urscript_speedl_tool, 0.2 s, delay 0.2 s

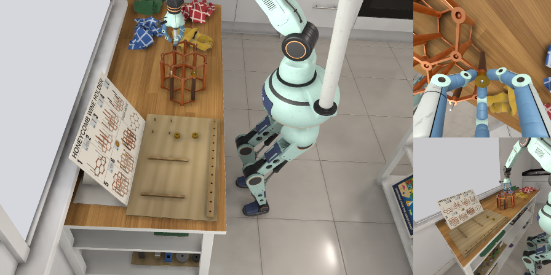R -92 1021 1494, 0 100 -1, -21 1 98, 20, tips 0 -18 146, 16 8 145, -15 9 146. Base. Camera 1189, 4 75 66, 100 -6 0

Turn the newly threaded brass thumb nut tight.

speedl(in_tool([0.002, -0.001, 0.000, 0.02, 0.01, 2.00]), a=5)
rq_move(246)
set_thumb([0.000, 0.000, 0.000])
set_index([0.000, 0.000, 0.000])
set_middle([0.000, 0.000, 0.000])
set_base([0.000, 0.000, 0.00])
